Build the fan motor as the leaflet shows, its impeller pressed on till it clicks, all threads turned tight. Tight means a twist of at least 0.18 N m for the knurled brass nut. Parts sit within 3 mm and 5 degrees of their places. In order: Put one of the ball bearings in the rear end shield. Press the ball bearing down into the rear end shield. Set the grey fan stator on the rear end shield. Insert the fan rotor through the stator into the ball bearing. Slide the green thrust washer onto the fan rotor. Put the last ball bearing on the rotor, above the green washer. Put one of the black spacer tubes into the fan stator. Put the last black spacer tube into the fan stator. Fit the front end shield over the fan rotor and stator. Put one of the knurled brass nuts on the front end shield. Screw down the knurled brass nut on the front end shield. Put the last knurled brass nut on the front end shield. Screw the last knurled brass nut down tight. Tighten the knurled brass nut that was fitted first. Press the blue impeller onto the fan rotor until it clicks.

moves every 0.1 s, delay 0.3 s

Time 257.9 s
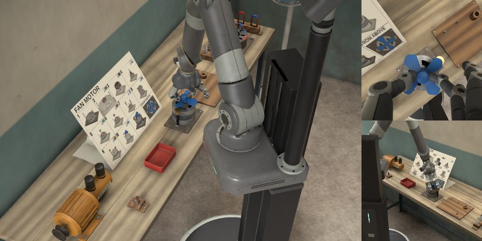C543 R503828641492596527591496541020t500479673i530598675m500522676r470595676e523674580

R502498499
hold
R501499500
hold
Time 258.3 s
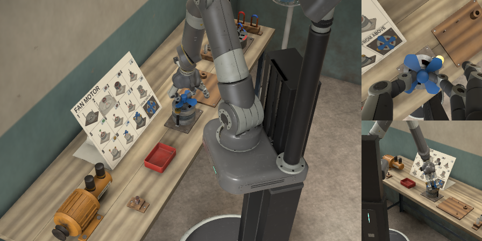C543 R504828641492596525591496541020t500478674i530598675m500522677r470595676e524674579

hold
R500500500t500520492m500469486r500499500
R500501500t500507498m500489497r500499500
Rt500499500m500501500r500501500
Rt500498500m500502500r500501500
Rt500497500m500502500
R501500500t500496500m500503500
R501493500t500490501i500513492m500508500r500514492
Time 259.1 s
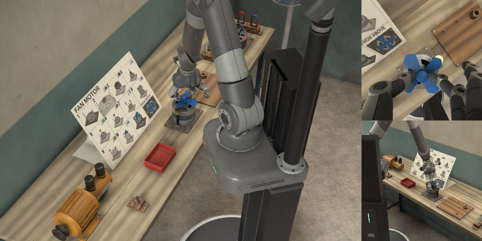C543 R504828641493596525591496541025t500476674i530598675m500524677r470596676e524674579

R500484499t500490501i500516490r500517491
R500475496t500493501i500516490r500517490
R502468492i500515489r500515489
R505466482i500512491r500512490
R508469472i500509493r500510492
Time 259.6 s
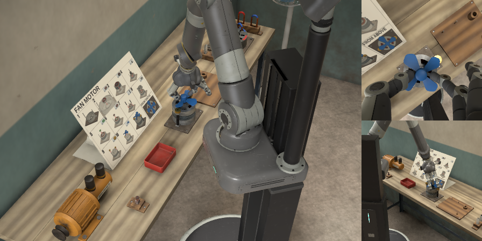C543 R504824641493596525591496541038t500469675i530607670m500530678r470606671e525672576

R510474467t500499500i500505496
R509479468r500503498
R507485476
R505490484
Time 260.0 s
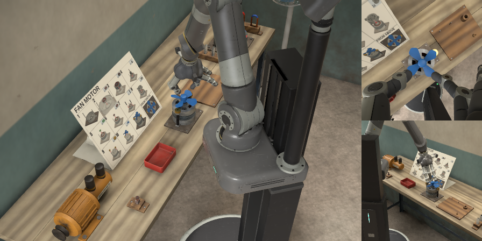C543 R507809631492596526591496541043t500466676i530624658m500533678r470623658e535663556

R502495492
hold
hold
R500501500
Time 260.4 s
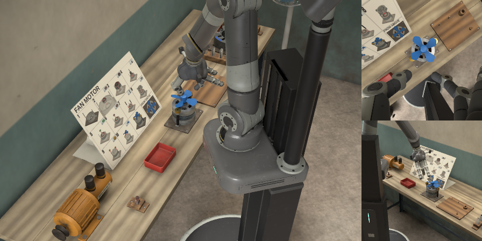C543 R509803622492596526591496541044t500465676i530624657m500533678r470625657e543661547

hold
hold
hold
hold
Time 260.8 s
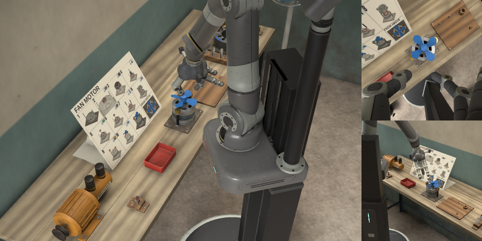C543 R509803622493596525591496541044t500465676i530624657m500533678r470625657e543661547

hold
hold
hold
hold
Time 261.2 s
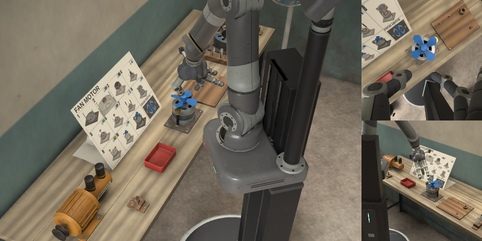C543 R509803622493596525591496541044t500465676i530624657m500533678r470625657e543661547

hold
hold
hold
hold
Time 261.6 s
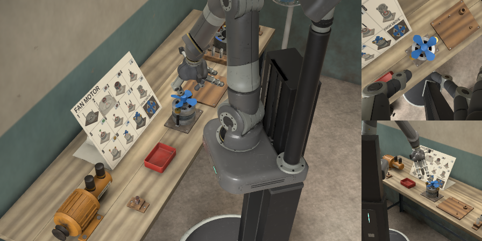C543 R509803622493596525591496541044t500465676i530624657m500533678r470625657e543661547

done
